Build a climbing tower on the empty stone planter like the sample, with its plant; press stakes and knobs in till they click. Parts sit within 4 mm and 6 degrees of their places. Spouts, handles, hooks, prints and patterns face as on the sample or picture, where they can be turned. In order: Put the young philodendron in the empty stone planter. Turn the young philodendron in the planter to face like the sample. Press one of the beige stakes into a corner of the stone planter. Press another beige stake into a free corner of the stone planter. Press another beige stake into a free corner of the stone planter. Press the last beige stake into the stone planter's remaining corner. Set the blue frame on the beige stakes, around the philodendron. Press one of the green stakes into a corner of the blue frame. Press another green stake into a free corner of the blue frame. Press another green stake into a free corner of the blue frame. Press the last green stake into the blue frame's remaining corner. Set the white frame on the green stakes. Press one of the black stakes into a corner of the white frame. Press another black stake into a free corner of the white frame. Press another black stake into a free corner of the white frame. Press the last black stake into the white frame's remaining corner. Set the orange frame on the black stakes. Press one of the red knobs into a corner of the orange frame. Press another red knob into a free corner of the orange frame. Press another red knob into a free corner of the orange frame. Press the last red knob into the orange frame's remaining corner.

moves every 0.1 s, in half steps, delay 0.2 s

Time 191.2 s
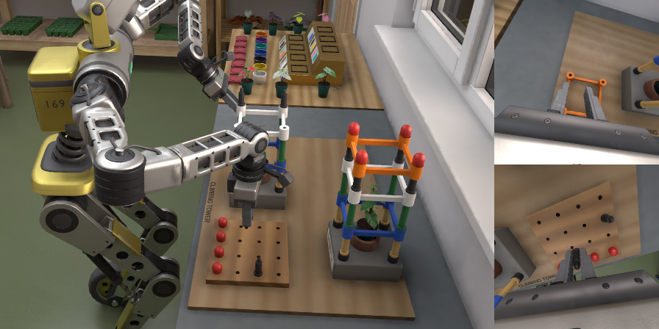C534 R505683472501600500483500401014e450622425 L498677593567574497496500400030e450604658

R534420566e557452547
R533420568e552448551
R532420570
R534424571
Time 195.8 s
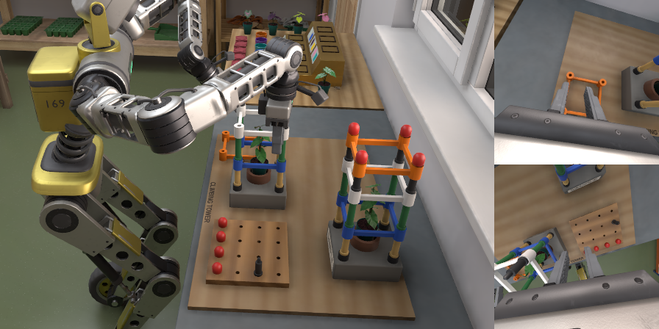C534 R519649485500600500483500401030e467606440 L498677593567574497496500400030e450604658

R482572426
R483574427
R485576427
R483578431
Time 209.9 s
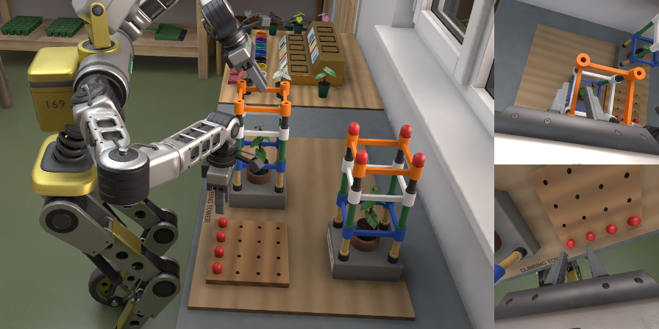C534 R489689486500600500483500401037e451623426 L513634543553585498496500400029e462581613

R502542505 L475512584
R499530502 L474534592
R500516500 L474550592
L474556590e470524581
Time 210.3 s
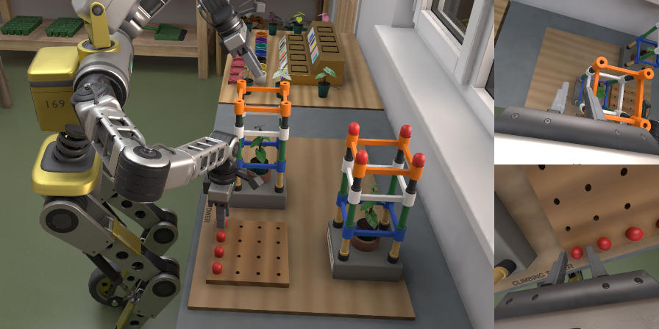C534 R489702489500600500483500401037e457625429 L509631556553585498496500400029e457579625

L475556588
L474556588
L475556584
L478552579
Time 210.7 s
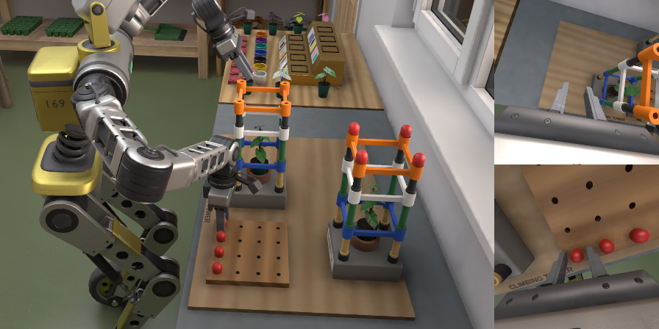C534 R489705489500600500483500402037e457625429 L504643576553585498496500400029e451585644

L483540561
L486528540
L495512520
L499504506
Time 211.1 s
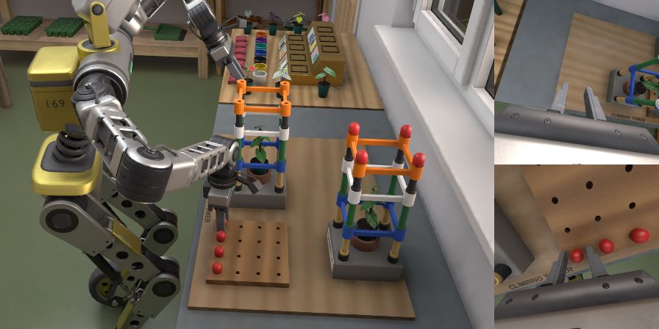C534 R489705489500600500483500401037e457625429 L499654592553585497496500400029e442595659

hold
hold
R500500500500500500463
L500498500
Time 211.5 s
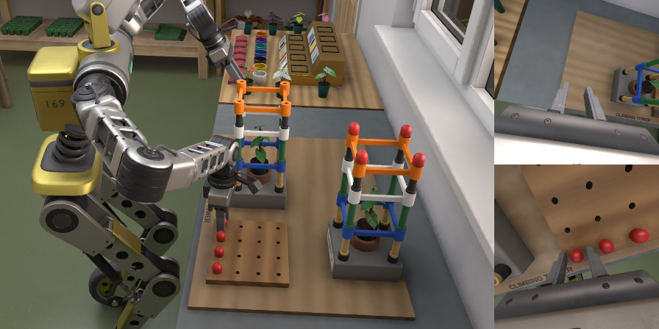C534 R489705489500600500483500402037e457625429 L498656595553585498496500400029e441596661

hold
hold
R500496500
R500482500
R500464500
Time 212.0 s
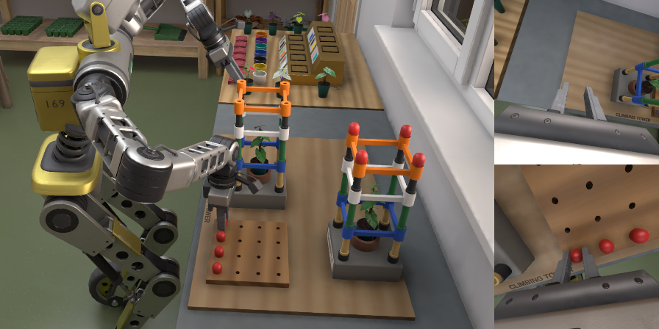C534 R489704489500600500483500401022e457625429 L498655595553585498496500400029e441596661

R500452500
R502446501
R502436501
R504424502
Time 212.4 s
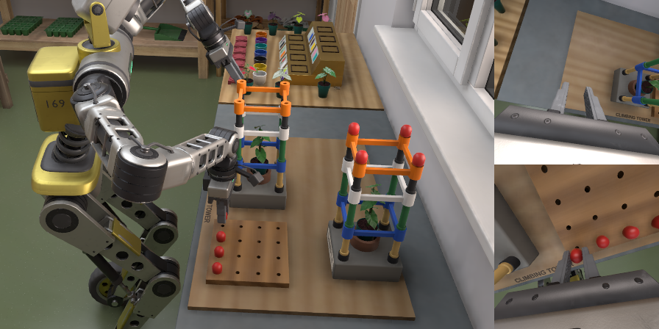C534 R489698489500600500483500402022e455624428 L498655595553585498496500400029e441596661

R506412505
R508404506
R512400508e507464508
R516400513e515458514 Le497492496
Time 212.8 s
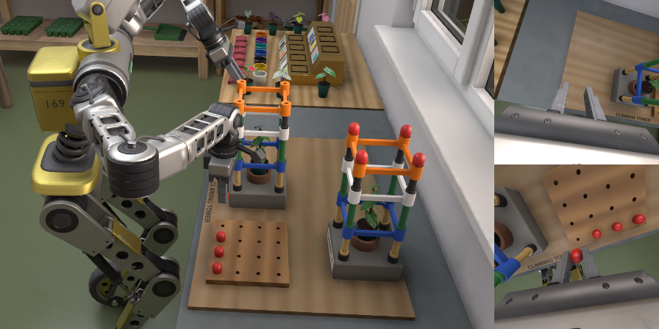C534 R490681489500600500483500402023e453620427 L498655595553585498496500400029e441596661

R520400517e521456520
R525404522
R531408527
R538410531
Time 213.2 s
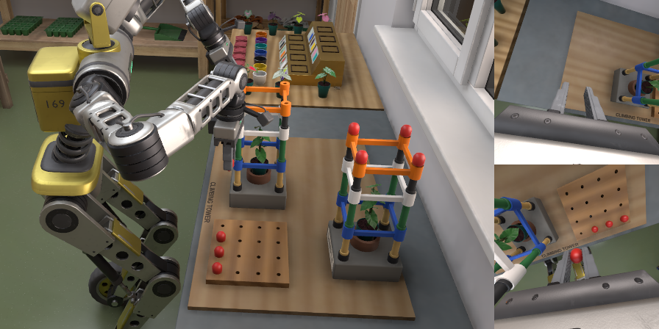C534 R493659492500600500483500402022e456612430 L498655595553585498496500400029e440595661

R545418539
R552428549e542448559
R557442560e543450569
R559456570
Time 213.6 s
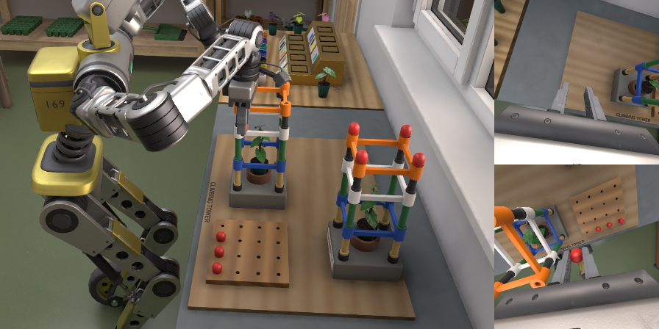C534 R501639499500600500483500401022e465602439 L498655595553585498496500400029e440595661

R557470578
R554478583
R550484588
R543488591
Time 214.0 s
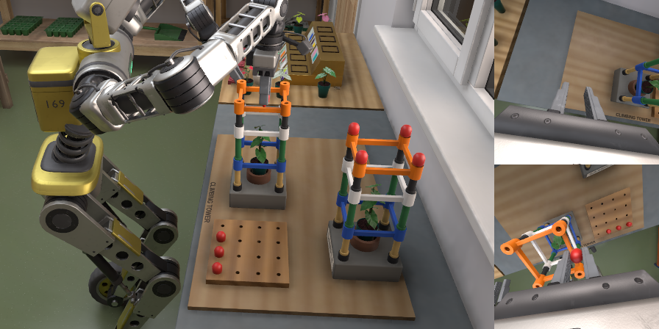C534 R514629514499600500483500401022e475593456 L498655595553585498496500400029e440595661

R535490585
R528494577e515490581
R520502557
R515506537
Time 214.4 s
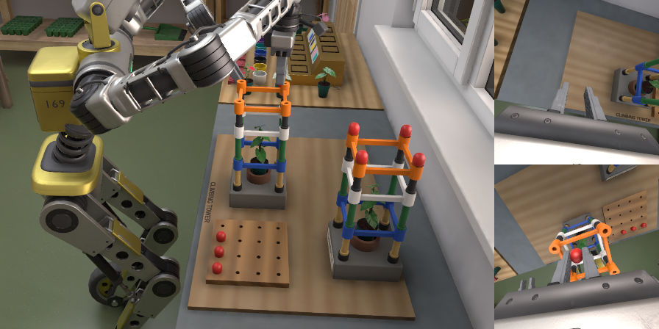C534 R523625533499600500483500401022e483590477 L498655595553585498496500400029e440595661

R507506517
R502502505
hold
hold
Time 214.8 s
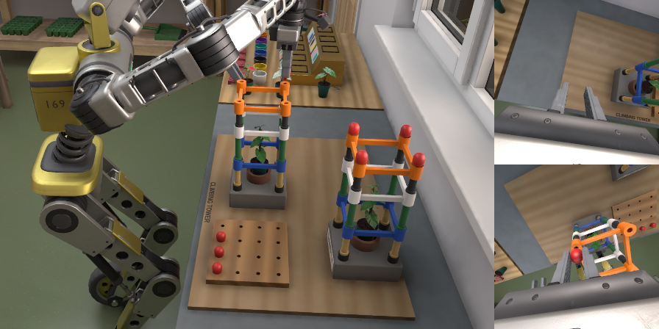C534 R526626542500600500483500402022e484590487 L498655595553585498496500400029e440595661

R500508500
R499516497
R499518497
R500518500
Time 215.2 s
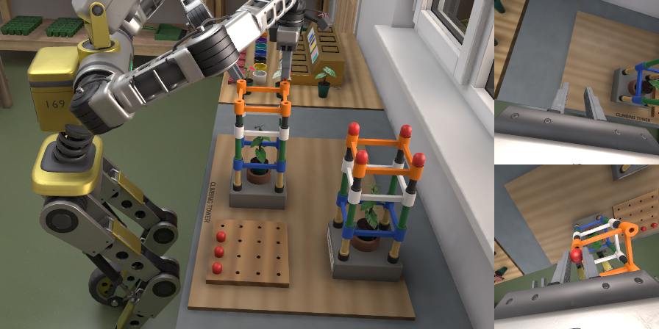C534 R526627542500600500483500402022e484590486 L498655595553585498496500400029e440595661

R500520500
R500524500
R500524500
R500532500
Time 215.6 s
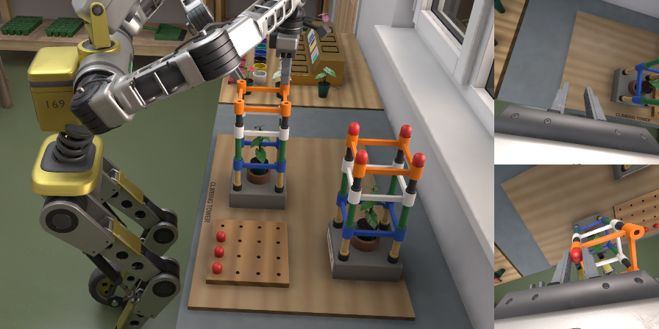C534 R526631542500600500483500402022e485591485 L498655595553585498496500400029e440595661

R500532500
hold
hold
R500516500499500502500
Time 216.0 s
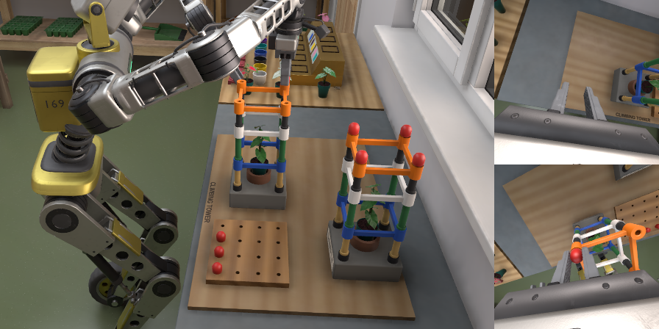C534 R526631542502600501482501402022e485592484 L498655595553585498496500400029e440595661

R500504500500502500500
R500502500
R500500500500500500515
hold
hold
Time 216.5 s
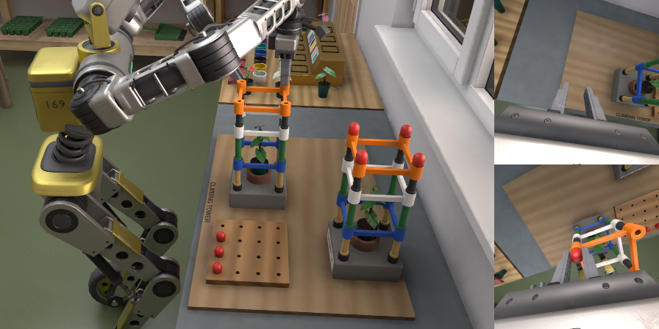C534 R526631542502600501482501402022e485592484 L498655595553585498496500400029e440595661

hold
R500496500
R500478500
R499462497
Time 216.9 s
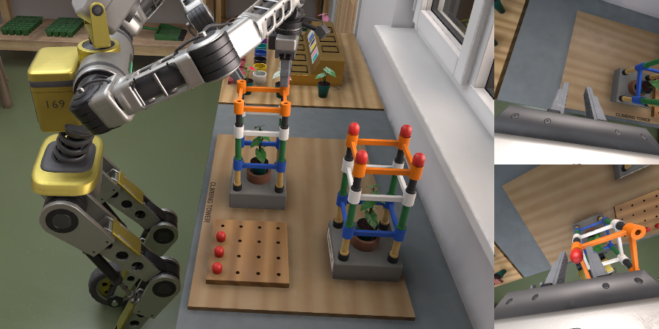C534 R526631542501600500482501402037e485592484 L498655595553585498496500400029e440595661

R490458484
R480466465
R467486441e478490433
R457508422e473500408
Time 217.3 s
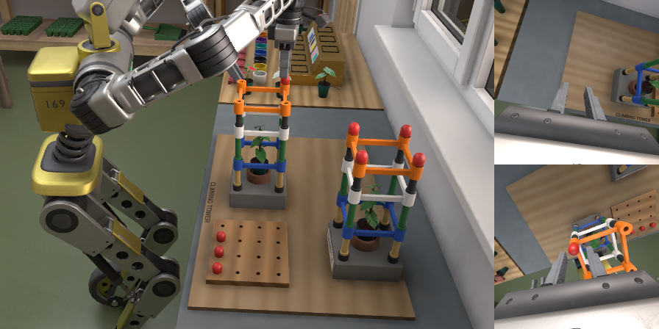C534 R525624540502600500482501402037e484589484 L498655595553585498496500400029e440595661

R451522415e470512400
R450530414e467522402
R450536414e464528408
R451538415e459532412
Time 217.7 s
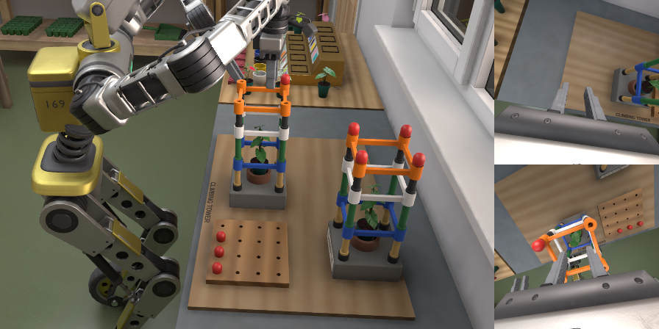C534 R515626523502600501482501402037e478589466 L498655595553585498496500400029e440595661

R453540416499500502500e455538417
R455544417e451544424
R455550421e449548429
R457556425498500504500e446550434
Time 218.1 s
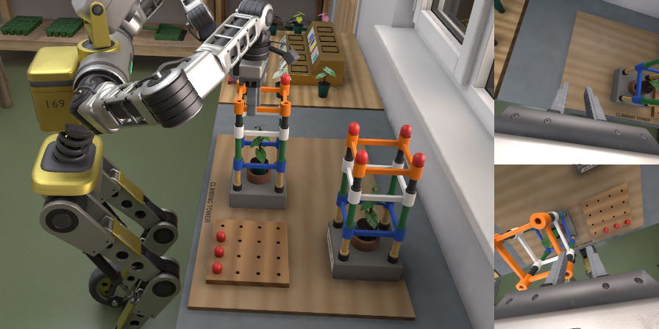C534 R505634504502600501482501402037e469596446 L498655595553585498496500400029e440595661

R459566430
R463572436
R468580443
R472586450
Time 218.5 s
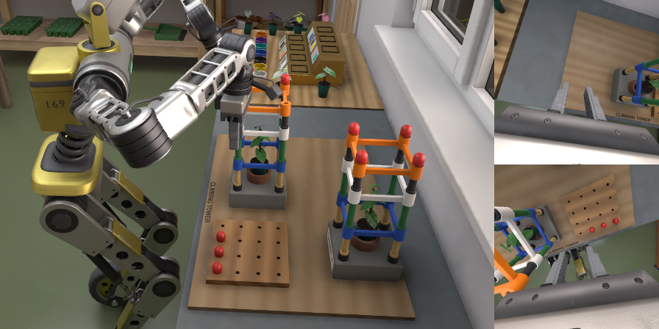C534 R495648488500600500482500402037e457608432 L498655595553585498496500400029e440595661

R478592460
R482596469
R488598478
R493600487
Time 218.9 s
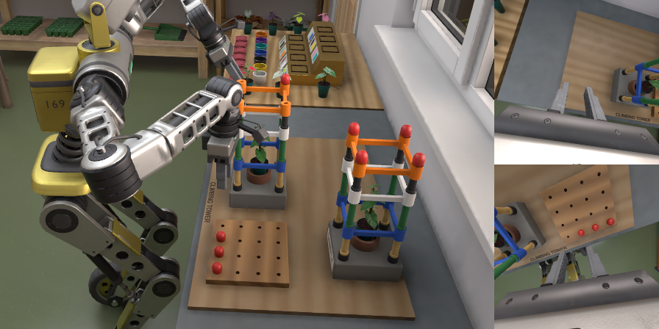C534 R490667478500600500482500402037e445621424 L498655595553585498496500400029e440595661

R496602496
R498600499
R500584500
R500566500
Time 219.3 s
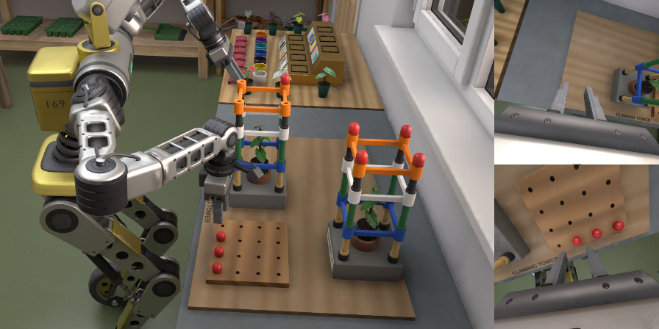C534 R488690476500600500482500402037e440626422 L498655595553585498496500400029e440595661

R500548500
R502534501
R502518501
R500506500
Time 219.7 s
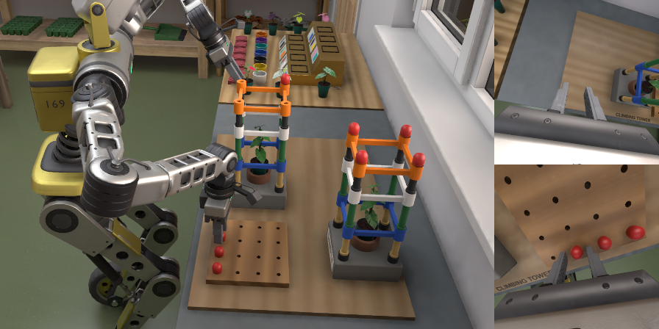C534 R488703476500600500482500402037e443628423 L498655595553585498496500400029e440595661

hold
hold
R500498500502500501464
hold
hold
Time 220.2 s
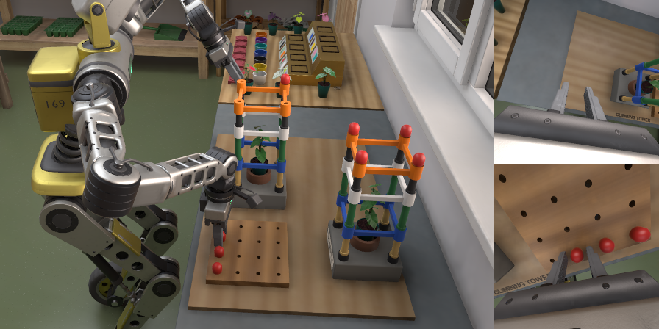C534 R488705476500600500482500402037e444628423 L498655595553585498496500400029e440595661

hold
R500490500
R500472500
R500456500
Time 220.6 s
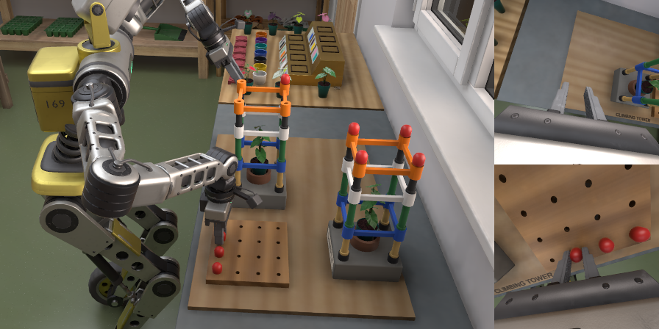C534 R488704476500600501482500402022e444628423 L498655595553585498496500400029e440595661

R499444502
R499430506
R499418511
R498408517e512478504 Le501500498
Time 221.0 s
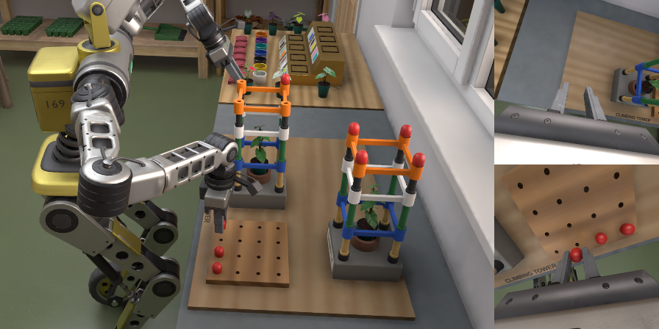C534 R488694476500600501482501402022e441627422 L498655595553585498496500400029e440595661

R498402526
R496402534
R493408544
R493412553
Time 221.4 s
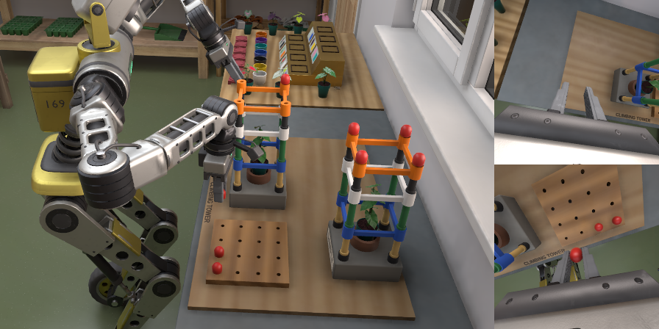C534 R488673481500600501482501402022e443623423 L498655595553585498496500400029e440595661

R496416561
R497422568500498500500e553434542
R499428573
R502434580
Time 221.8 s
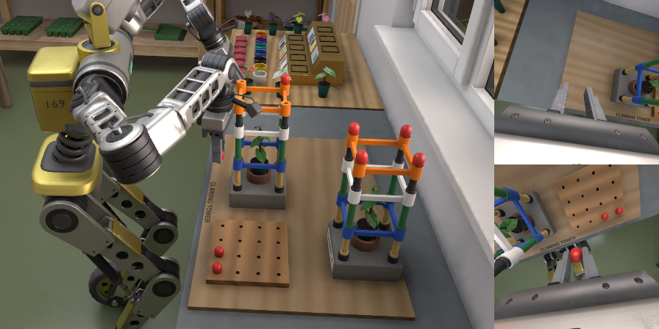C534 R487654493500600500482500402022e453614428 L498655595553585498496500400029e440595661

R507440584
R512444587
R517448590e541442579
R522452590e534446582
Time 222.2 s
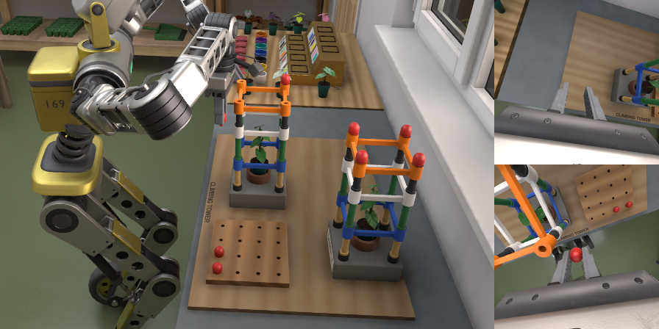C534 R487639510500600500483500402022e465599441 L498655595553585498496500400029e440595661

R527454588e533456586
R534458584e531468585
R534466580e525474582
R527480565e519484568
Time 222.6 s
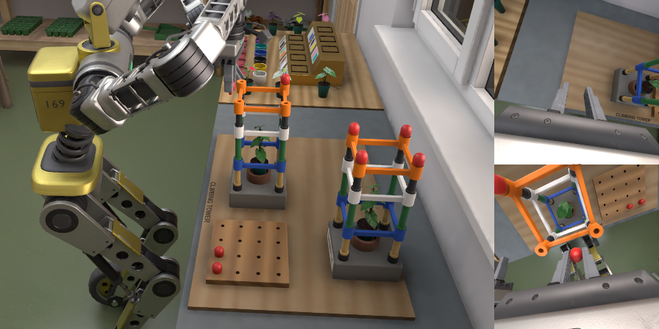C534 R493629530500600500483500402022e473588459 L498655595553585498496500400029e440595661

R520498544e513494545
R513506522
R504504509
hold
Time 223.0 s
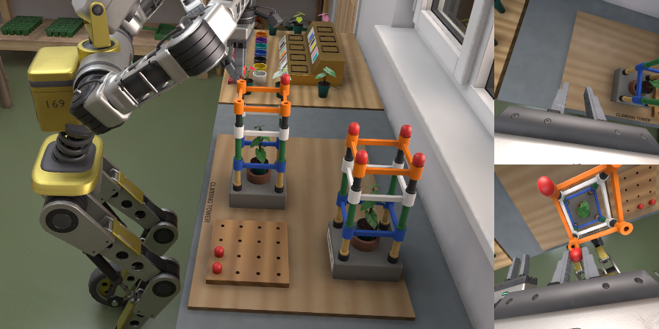C534 R498626542500600500483500402022e478584474 L498655595553585498496500400029e440595661

hold
hold
R501510498
R501518498
R501520498
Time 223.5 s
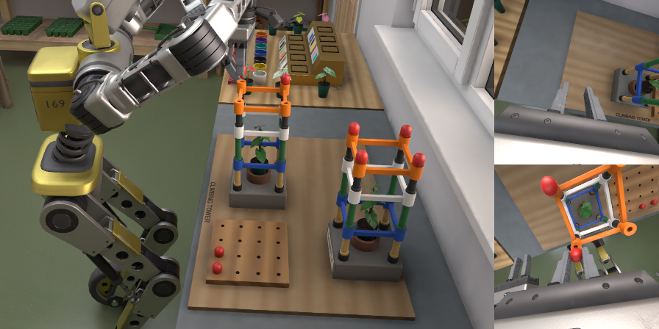C534 R498626543500600501483501402022e478584475 L498655595553585498496500400029e440595661

R500518500
R500520500
R500524500
R500524500
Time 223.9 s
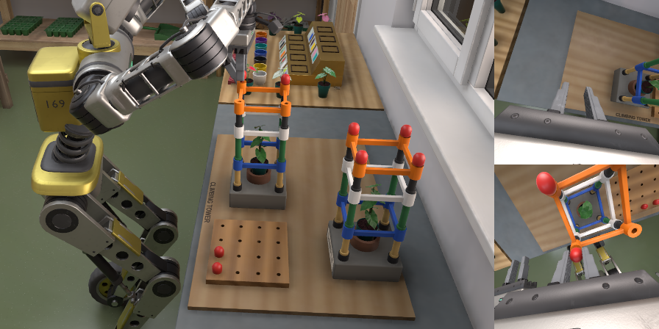C534 R498630543500600501483501402022e479586474 L498655595553585498496500400029e440595661

R501534498
R503534499
hold
hold
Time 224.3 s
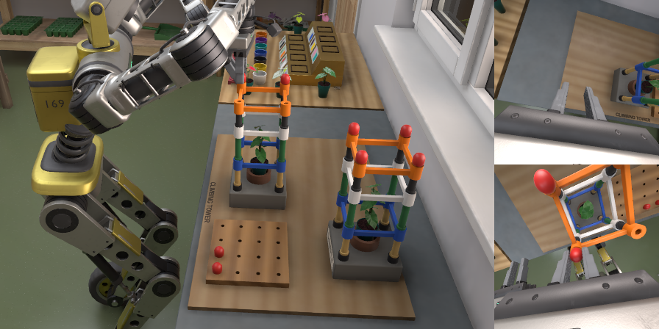C534 R498631543501600501483501402022e479586473 L498655595553585498496500400029e440595661

R501516498
R501506498500500500500
R501502498
R500502500500500500515
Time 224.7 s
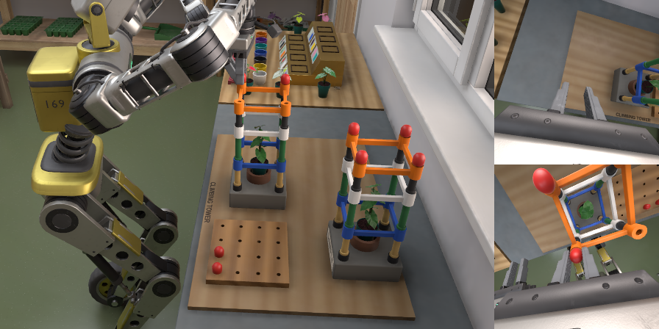C534 R498632543501600501483501402022e479587474 L498656595553585498496500400029e440595661

R500502500
hold
R501498498
R500494500
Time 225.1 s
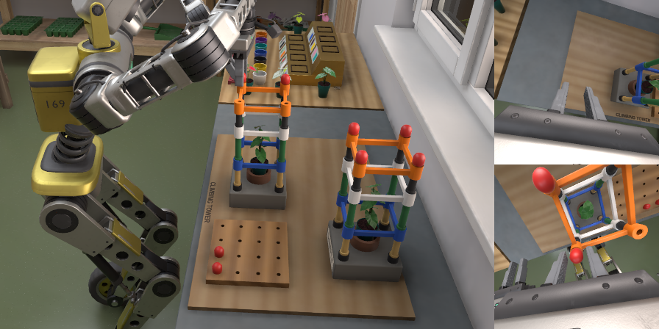C534 R498632543501600501483501402037e480587474 L498655595553585498496500400029e440595661

R500478500
R498462499e488482505
R497450492e484478501
R492452480
